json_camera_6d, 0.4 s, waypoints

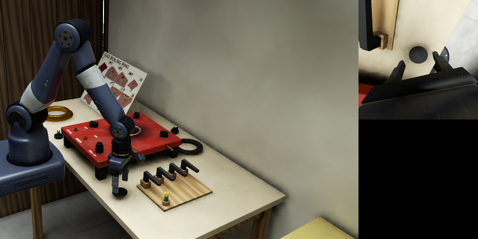R -212 230 1456, -9 91 41, -28 37 -89, 76. Base. Camera 870, 9 -91 -41
{"arm": {"position": [-0.212, 0.230, 1.456], "rotation": [0.957, 0.194, -0.217, -0.276, 0.369, -0.887], "gripper": 0.076}, "base": [0.000, 0.000, 0.000]}

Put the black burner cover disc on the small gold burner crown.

{"arm": {"position": [-0.215, 0.259, 1.469], "rotation": [0.957, 0.195, -0.217, -0.276, 0.369, -0.887], "gripper": 0.076}, "base": [0.000, 0.000, 0.000]}
